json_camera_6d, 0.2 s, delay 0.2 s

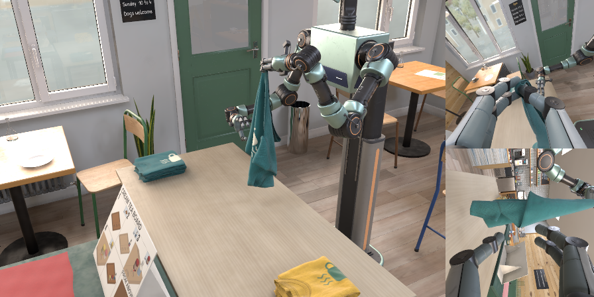R 107 -78 1941, 25 42 -87, -7 -89 -44, 50, tips 0 -35 145, 12 33 147, -12 33 147. L 165 -308 1575, -49 -4 87, 86 15 49, 0, tips 0 5 146, 12 -6 148, -12 -3 147. Base. Camera 1035, -4 -90 -43
{"right": {"position": [0.107, -0.078, 1.941], "rotation": [0.966, -0.169, 0.196, -0.066, -0.894, -0.443], "gripper": 0.050, "thumb": [0.000, -0.035, 0.145], "index": [0.012, 0.033, 0.147], "middle": [-0.012, 0.033, 0.147]}, "left": {"position": [0.165, -0.308, 1.575], "rotation": [0.150, -0.988, 0.034, 0.857, 0.148, 0.494], "gripper": 0.000, "thumb": [0.000, 0.005, 0.146], "index": [0.012, -0.006, 0.148], "middle": [-0.012, -0.003, 0.147]}, "base": [0.000, 0.000, 0.000]}

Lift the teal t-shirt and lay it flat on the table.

{"right": {"position": [0.107, -0.078, 1.941], "rotation": [0.966, -0.169, 0.196, -0.066, -0.894, -0.443], "gripper": 0.051, "thumb": [0.000, -0.035, 0.145], "index": [0.012, 0.034, 0.147], "middle": [-0.012, 0.034, 0.147]}, "left": {"position": [0.165, -0.308, 1.576], "rotation": [0.150, -0.988, 0.033, 0.857, 0.147, 0.494], "gripper": 0.000, "thumb": [0.000, -0.021, 0.130], "index": [0.012, 0.017, 0.136], "middle": [-0.012, 0.015, 0.136]}, "base": [0.000, 0.000, 0.000]}
